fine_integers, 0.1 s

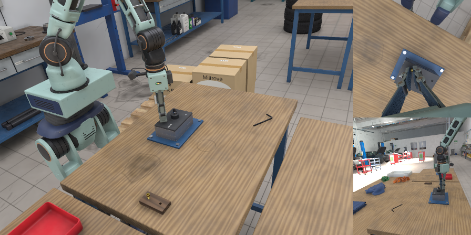R 396 79 962, -1 0 -100, -66 75 1, 8. Base. Camera 928 -589 1477, -49 69 -53, 85 52 -11
39603,7910,96219,11137,-29308,-97,783,0,0,0

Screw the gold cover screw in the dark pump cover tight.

39590,7914,96129,15462,-27266,-81,2304,-6,20,0
